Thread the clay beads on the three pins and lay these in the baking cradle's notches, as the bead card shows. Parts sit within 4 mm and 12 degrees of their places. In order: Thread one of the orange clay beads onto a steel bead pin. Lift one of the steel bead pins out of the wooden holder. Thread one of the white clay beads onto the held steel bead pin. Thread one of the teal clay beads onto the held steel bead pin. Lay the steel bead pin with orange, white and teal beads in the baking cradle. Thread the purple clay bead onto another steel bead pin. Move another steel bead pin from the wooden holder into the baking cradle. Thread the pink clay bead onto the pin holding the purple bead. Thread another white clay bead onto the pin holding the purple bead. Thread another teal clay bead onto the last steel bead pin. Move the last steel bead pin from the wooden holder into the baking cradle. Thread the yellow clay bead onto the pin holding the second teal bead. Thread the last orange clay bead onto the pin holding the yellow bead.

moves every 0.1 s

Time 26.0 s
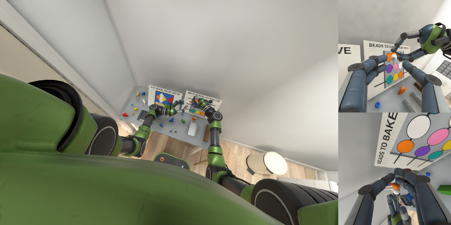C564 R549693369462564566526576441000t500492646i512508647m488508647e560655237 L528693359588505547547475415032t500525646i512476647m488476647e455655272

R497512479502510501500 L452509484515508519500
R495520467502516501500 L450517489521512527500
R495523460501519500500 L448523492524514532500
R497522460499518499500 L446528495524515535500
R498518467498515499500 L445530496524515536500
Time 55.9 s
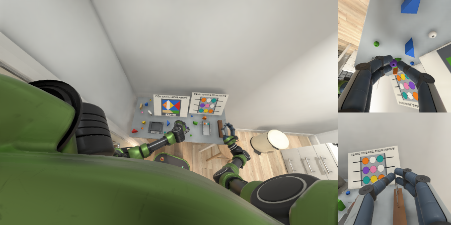C564 R613708324506500600600506494000t500493646i512508647m488508647e570654234 L535716323553581525455502589008t500513645i512487647m488488646e440654255

R484477510490501517500 L501467535525497461500
R475478515486501523500 L500468534524497462500
R469480517485501526500 L498468531522498464500
R466483519484501527500 L495468527520499465500
R464487520484501527500 L487467519517501467500
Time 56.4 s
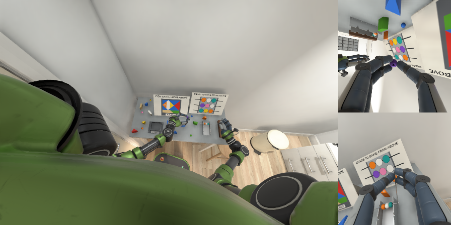C564 R603700330504522597593535488000t500493646i512508647m488508647e557655227 L535701338582534547451497587008t500513645i512487647m488488646e434652248

R463489522483501527500 L480466510514502470500
R460490523482501528500 L482473504510502477500
R458489525481502530500 L491482501506502484500
R455489526481502531500
R454489527481502532500
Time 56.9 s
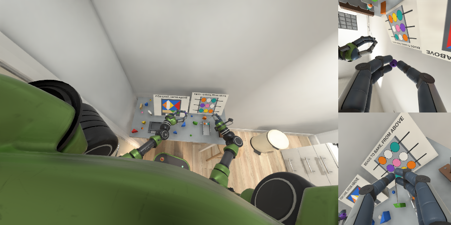C564 R586697341493547588572564472000t500493646i512508647m488508647e553655222 L530692340588506547453500588008t500513645i512487647m488488646e434652243

R454490527480502532500
R454490527480502531500 L500499500
R455490527480502531500
R455490526481502530500
R461491522483502527500
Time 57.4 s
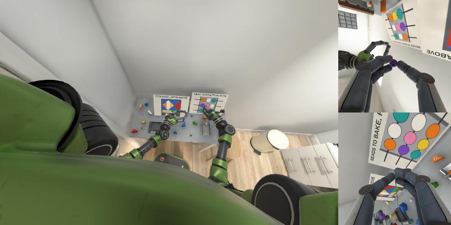C564 R567694351471562573539577450000t500493646i512508647m488508647e556655224 L530692340588506547453500588008t500513645i512487647m488488646e434652243

R468492518487502522500
R479495511491501514500
hold
hold
R499499499500500501500
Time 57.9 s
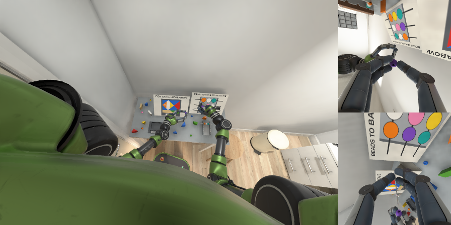C564 R560692355462564566526576441000t500493646i512508647m488508647e558655227 L530692340588506547453500588008t500513645i512487647m488488646e434652243

hold
R500499499
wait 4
R500500498
hold
hold
hold
R500499499 L502500501
L504501504501501499500
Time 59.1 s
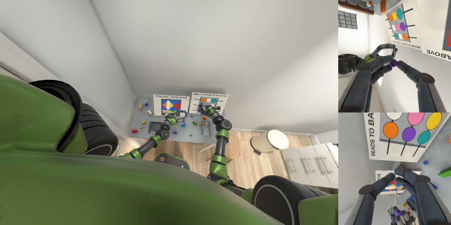C564 R561693355462564567526577441000t500493646i512508647m488508647e558655227 L531692341588506547453500588008t500513645i512487647m488488646e435652243

L506501505
L507501506
L507501505500501499500
L507500504
L506500502
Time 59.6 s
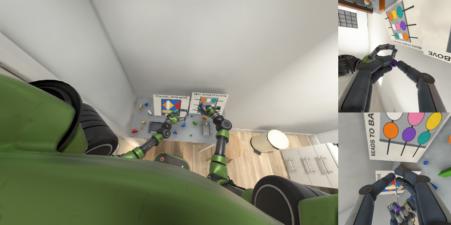C564 R561693355462564567526577441000t500493646i512508647m488508647e558655227 L533692343589504545454500589008t500513645i512487647m488488646e437653246

L506500502
L506500502
L506499502
L504499501
hold
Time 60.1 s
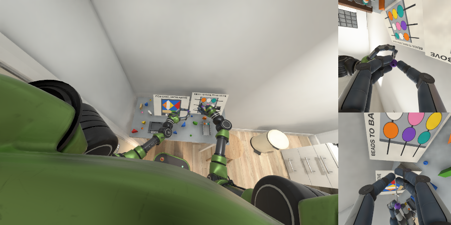C564 R561693355462564567526577441000t500493646i512508647m488508647e558655227 L536692344589504545455500589008t500513645i512487647m488488646e439653248

hold
hold
L504500501
L510500504
L517500508
L523500511
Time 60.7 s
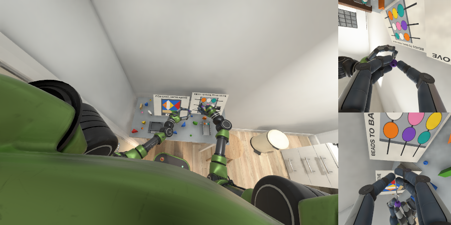C564 R561692355462564567526577441000t500493646i512508647m488508647e558655228 L538693346589504545455500589008t500513645i512487647m488488646e441654250

L527501513
L529501514
L526501512
L521500510
L516500507
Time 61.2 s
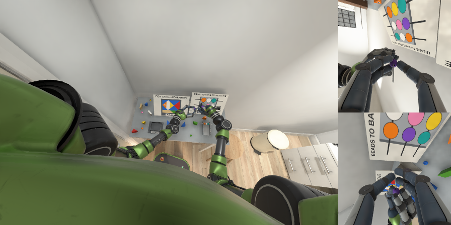C564 R561693355462564567526577441000t500493646i512508647m488508647e558655227 L549693351589504545455500589008t500513645i512487647m488488646e448655258

L511499505
L506500502
hold
L501499500
hold
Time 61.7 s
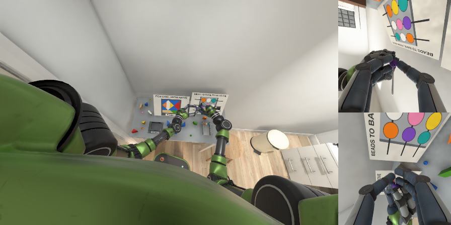C564 R561692355462564567526577441000t500493646i512508647m488508647e558655227 L552693352589504545455500589008t500513645i512487647m488488646e451655260

hold
Lt500498499i500502499m500501499
L500499499499500499500t500499500i500500501m500501500
Lt500502500i500498500m500499500
Lt500503500i500497500m500497500
Lt500504500i500496500m500496500
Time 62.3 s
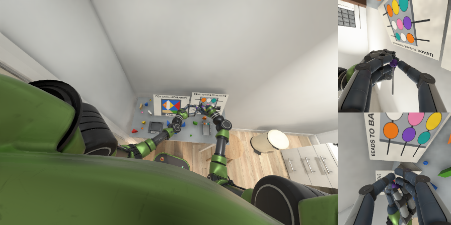C564 R561692355462564567526577441000t500493646i512508647m488508647e558655227 L552693352589504545455501589011t500515646i512486647m488487647e451655260

L499499499t500508500i500491500m500492500
L496499498t500509500i500487500m500491500
L492499496501500501500i500487500
L485499492i500494500
L477499488i500501500m500498500
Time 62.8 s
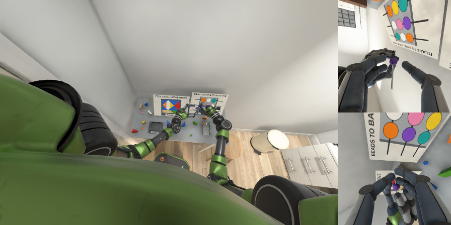C564 R561693355462564567526577441000t500493646i512508647m488508647e558655227 L550693351589504545455501589032t500525646i512473646m488477647e449655258

L465498482
L456497478500499498500
L453499478498494491500
L454501482495489483500
L458503489492483473500
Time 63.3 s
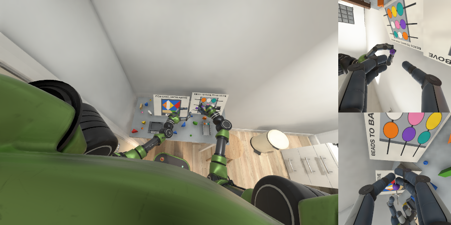C564 R561692355462564567526577441000t500493646i512508647m488508647e558655227 L534693344587499550450506587032t500525646i512476646m488476647e439653248

L459505496489479467500
L460507501488476463500
L459508504488475462500
L459509505488474461500
L459509506488474461500
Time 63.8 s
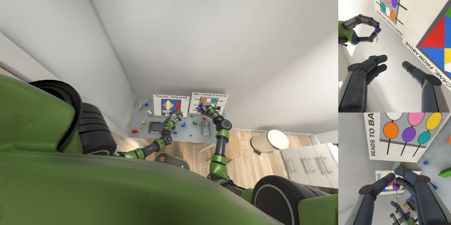C564 R561693355462564567526577441000t500493646i512508647m488508647e558655227 L517695345558471576439547564032t500525646i512476646m488476647e437653251

L459509507488474461500
L459510508488474461500
L460510508489473461500
L460510508489473461500
L461510509489473462500
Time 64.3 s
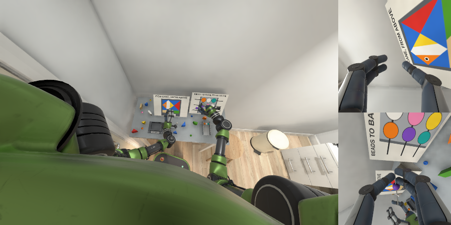C564 R561693355462564567526577441000t500493646i512508647m488508647e558655227 L499699349508466594459585534032t500525646i512476646m488476647e440654255

L461509509489473462500
Rm500495498 L461509509489472461500
L462510509490472461500
L462510509490472461500
L462510509491472462500
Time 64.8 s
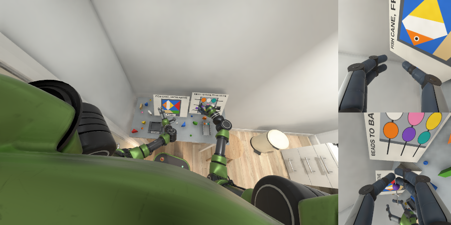C564 R561692355462564567526577441000t500493646i512508647m488508647e558655227 L482703353458490590502599512032t500525646i512476646m488476647e442654254

L462510509491472462500
L462510510491472462500
L462510510491472462500
L462510510491472462500
L463511510492472462500
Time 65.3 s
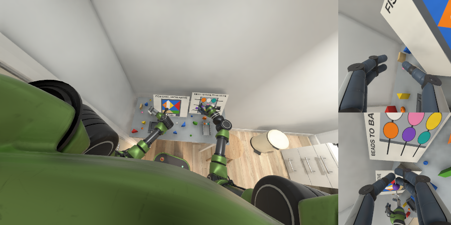C564 R561693355462564567526577441000t500493646i512508647m488508647e558655227 L466709357432531566549586510032t500525646i512476646m488476647e445654251

L463511510492471462500
L464512510493471462500
L464513510493471462500
L465514510493471462500
L466515510493471462500
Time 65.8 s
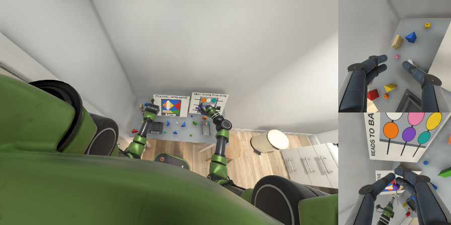C564 R561693355462564567526577441000t500493646i512508647m488508647e558655227 L452715360437569536578557528032t500525646i512476646m488476647e451655253

L468517511493471462500
L470519511493471462500
L473520511493472463500
L476520510493473464500
L482518507494477469500
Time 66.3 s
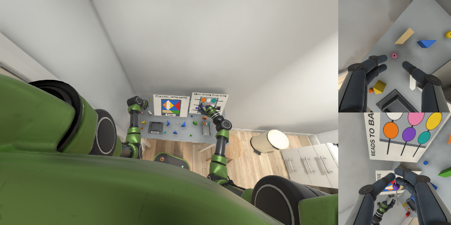C564 R561693355462564567526577441000t500493646i512508647m488508647e558655227 L440724364478597506579514560032t500525646i512476646m488476647e452655265

L487514505496481476500
L492508502497488485500
hold
hold
L500500499
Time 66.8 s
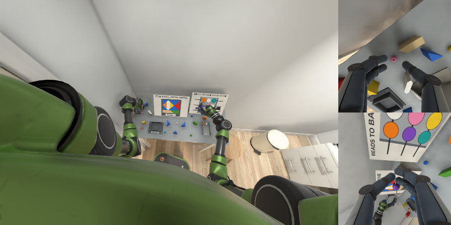C564 R561692355462564567526577441000t500493646i512508647m488508647e558655227 L437728365500600500569500572032t500525646i512476646m488476647e450655271

hold
hold
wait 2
L501510498t500495500i500504500m500504500
L502519498m500505500
L502522498t500495500i500505500m500505500
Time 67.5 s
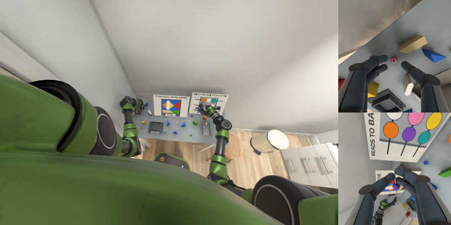C564 R561692355462564567526577441000t500493646i512508647m488508647e558655227 L437730365500600500569500572028t500523646i512478646m488478647e450655272

L501518499t500495500i500505500m500505500
L500511499t500495500i500505500m500505500
Lt500495500i500505500m500505500
Lt500495500i500505500m500505500
Lt500495500i500505500m500505500
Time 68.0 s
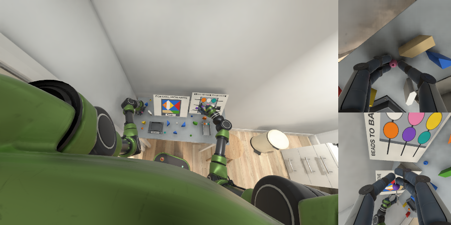C564 R561692355462564567526577441000t500493646i512508647m488508647e558655227 L438736365500600500569500572012t500515646i512485646m488486647e450655273

Lt500495500i500505500m500505500
Lt500499500i500501500m500501500
Lt500496498i500502499m500503499
Lm500503498
Lt500494498i500504499m500504499
Li500504499m500504499
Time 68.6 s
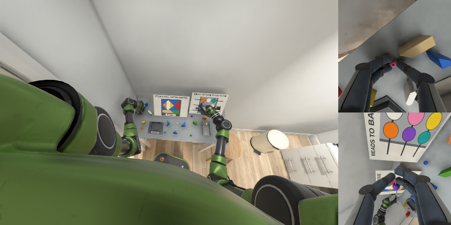C564 R561693355462564567526577441000t500493646i512508647m488508647e558655227 L437736365500600500569500572008t500513645i512487647m488488647e450655273

L503493498502501499500
L507481496505502498500
L517467493510506494500
L531457489516510489500
L544455485521514484500
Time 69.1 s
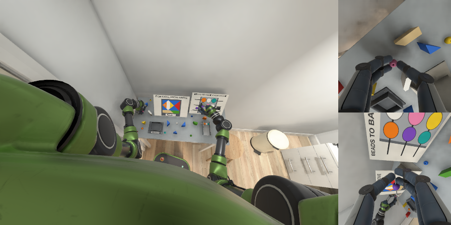C564 R561693355462564566526577441000t500493646i512508647m488508647e558655227 L442728363506599509572490568008t500513646i512487647m488488647e452655265

L554459483523516481500
L561464483524517479500
L564470484524518478500
L566474483524518477500
L566476483523517477500
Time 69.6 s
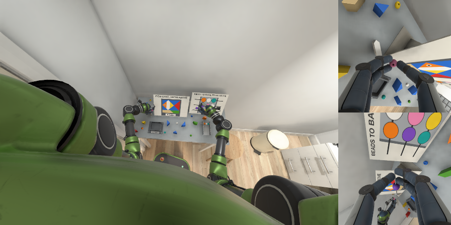C564 R561692355462564567526577441000t500493646i512508647m488508647e558655227 L467713358537586535577451540008t500512646i512487647m488488647e456655251

L567477481523516477500
L566477479523515477500
L566478476524514477500
L565478474524513478500
L564478472524513478500
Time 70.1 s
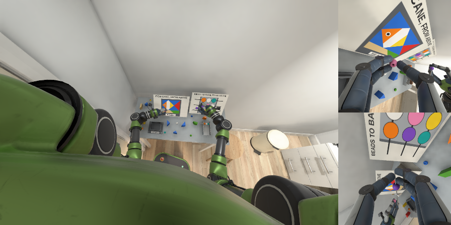C564 R561692355462564567526577441000t500493646i512508647m488508647e558655227 L492705352565560546565424508008t500512646i512487647m488488647e455654244

L564477472524512478500
L563478473525512477500
L564479475525512477500
L559483481523510480500
L550488490517508484500
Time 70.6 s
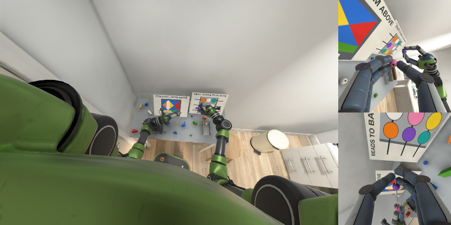C564 R561693355462564567526577441000t500493646i512508647m488508647e558655228 L521694341586517547536413467008t500512646i512487647m488488647e450654249

L536493497511505490500
L521496499506503494500
L509498499
hold
hold
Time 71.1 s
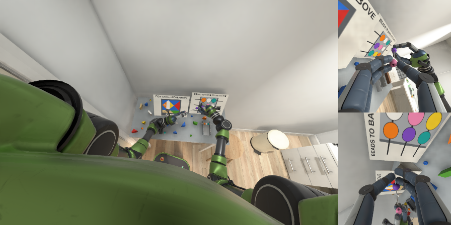C564 R561693355462564567526577441000t500493646i512508647m488508647e558655227 L530692340589504545526413457008t500512646i512487647m488488647e451655257

hold
Lt500496499i500505498m500505498
hold
hold
hold
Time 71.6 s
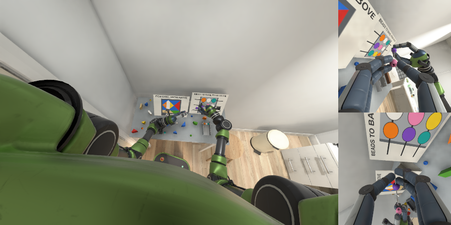C564 R561693355462564567526577441000t500493646i512508647m488508647e558655227 L530692340589504544526413457008t500513646i512488647m488488647e451655257

L503499500500499501500
L507498501500498501500
L509498502500498501500
L510498502
L509499503500499501500
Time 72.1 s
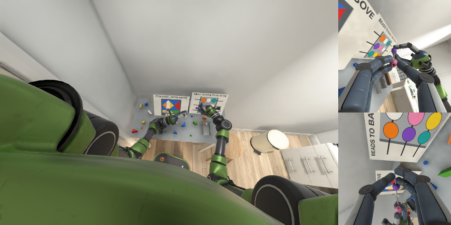C564 R561692355462564567526577441000t500493646i512508647m488508647e558655227 L533692341589505546527414458008t500513646i512488647m488488647e451655257

L508500503
L508500503
L507500503
L505499502
hold
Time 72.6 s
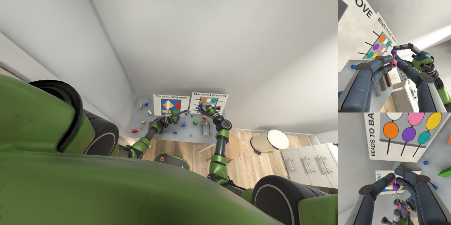C564 R561693355462564567526577441000t500493646i512508647m488508647e558655227 L536692343588506547528414458008t500513646i512488647m488488647e452655259

hold
hold
L503500501
L508500503
L513500506
L518500508
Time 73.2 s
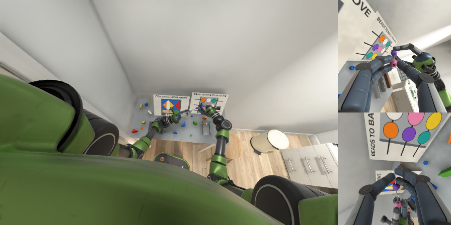C564 R561692355462564567526577441000t500493646i512508647m488508647e558655227 L538692344588506547528414458008t500513646i512488647m488488647e453655261

L521500510
L522500509
L519500509
L516500507
L512500505
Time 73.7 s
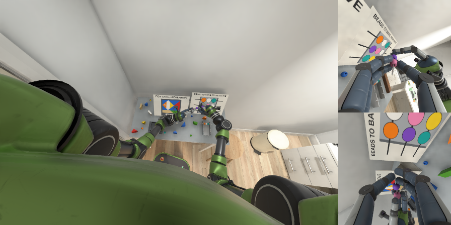C564 R561693355462564567526577441000t500493646i512508647m488508647e558655227 L546693348588506547528414458008t500513646i512488647m488488647e456655268

L509500503
hold
hold
hold
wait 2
L499499499499500499500t500498499i500502499m500502499
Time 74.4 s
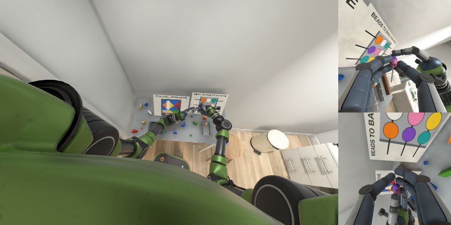C564 R561693355462564567526577441000t500493646i512508647m488508647e558655227 L549693349588506547528414458008t500513646i512488647m488488647e458655270

L499499499498500499500t500499500i500501500m500501500
Lt500502500i500498500m500498500
Lt500503500i500497500m500497500
Lt500504500i500496500m500496500
Lt500508500i500492500m500492500
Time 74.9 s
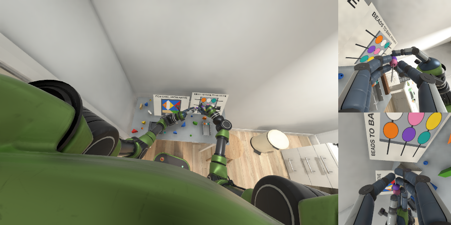C564 R561693355462564567526577441000t500493646i512508647m488508647e558655227 L549693349588506546528413459014t500516646i512485647m488485647e458655270

L497500498501500500500t500509500i500491500m500491500
L492499496t500507499
L485499492501500501500
L477498488
L466498482
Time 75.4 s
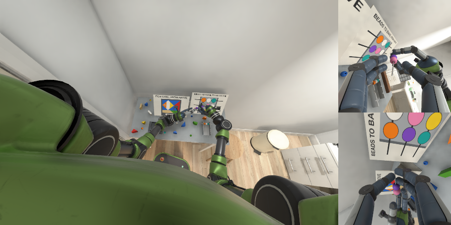C564 R561693355462564567526577441000t500493646i512508647m488508647e558655227 L546693348588506546528413459031t500525645i512476647m488477647e455655266

L458499478498500504500
L459505478492500514500
L466512482484500526500
L473520488479500535500
L478526494476498539500
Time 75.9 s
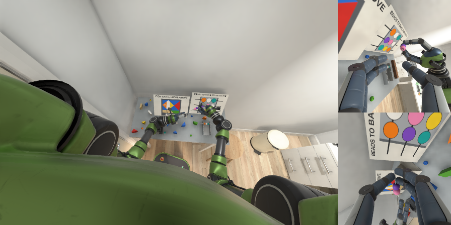C564 R561692355462564567526577441000t500493646i512508647m488508647e558655227 L531697340584533542548417470032t500525645i512476647m488476647e448654249

L480531498475497541500
L482534500475496542500
L484536500475495542500
L485537500476494542500
L487540500477493542500
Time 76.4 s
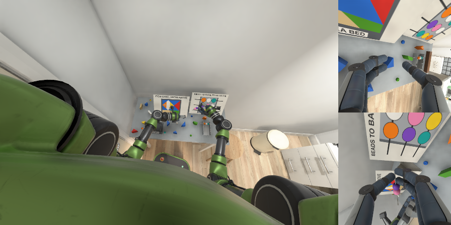C564 R561693355462564567526577441000t500493646i512508647m488508647e558655227 L523712338547585523588452497032t500525645i512476647m488476647e447654249

L488541500478493541500
L491538500482494536500
L494532500486495529500
L496521499491496518500
hold
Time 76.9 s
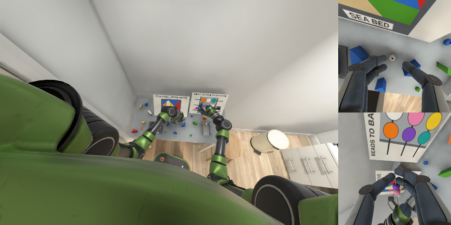C564 R561693355462564567526577441000t500493646i512508647m488508647e558655227 L519727338505600503599495510032t500525645i512476647m488476647e454655264

hold
L499500499
hold
hold
hold
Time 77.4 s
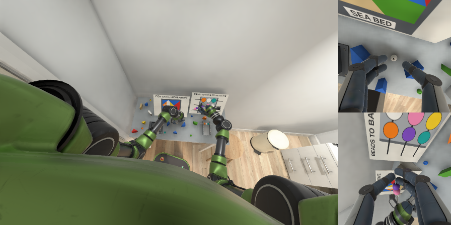C564 R561692355462564567526577441000t500493646i512508647m488508647e558655227 L519728338500600500599500511032t500525645i512476647m488476647e455655265

L500510499t500495500i500505500m500506500
L499519499
L499522498i500505500m500506500
L499518499t500495500i500505500m500506500
L499511499t500495500i500505500m500506500
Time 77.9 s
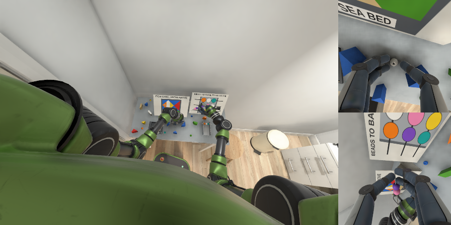C564 R561692355462564567526577441000t500493646i512508647m488508647e558655227 L519735338500600500599500511019t500519645i512482647m488484647e456655266

Li500505500m500506500
Lt500495500i500506500m500506500
L500501499t500495500i500505500m500506500
Lt500495500i500506500m500506500
Lt500499499i500502499m500502499
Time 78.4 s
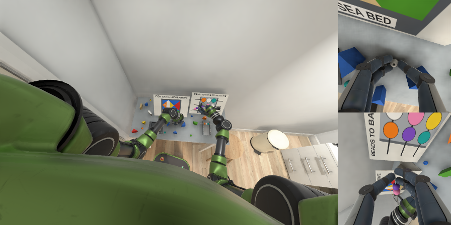C564 R561693355462564567526577441000t500493646i512508647m488508647e558655227 L519736338500600500599500512009t500514646i512487647m488490647e456655267

Lt500497498i500504498m500503498
Lt500496498
Li500503499m500502499
hold
L499492499501501498500
L500478499503502494500
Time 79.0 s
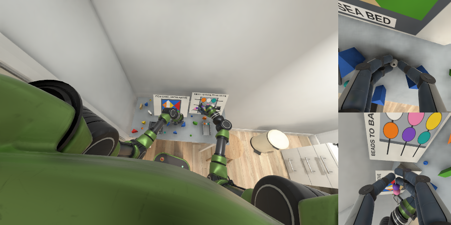C564 R561693355462564567526577441000t500493646i512508647m488508647e558655227 L519735338501600500599499511008t500514645i512487647m488490647e456655266

L501463500508503485500
L501452499514505473500
L503448499519506464500
L504449500522506460500
L506452501524505458500
